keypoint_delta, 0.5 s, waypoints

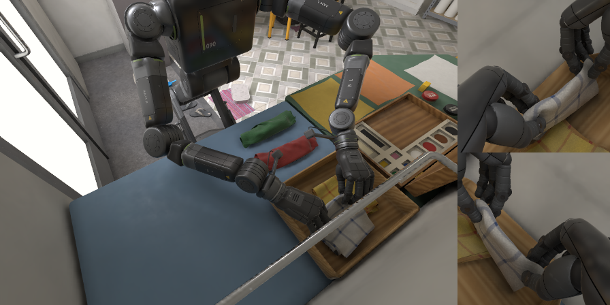R 227 599 189, 49 82 -29, 71 -57 -41, 2, tips 16 39 124, 21 56 125, 4 56 125, -13 50 122, -27 52 109. L 316 591 249, 1 82 -57, -2 58 82, 2, tips 16 -40 123, 21 -57 126, 4 -56 125, -13 -51 121, -28 -53 109. Base. Camera 663, -2 82 57, 100 2 0

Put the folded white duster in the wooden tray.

R494519526488506505483513508t500506498i500495498m500497499r500500500l500500500 L485516518504508514505516520t500489496i499508497m500504498r500500500l500501500 B500500500
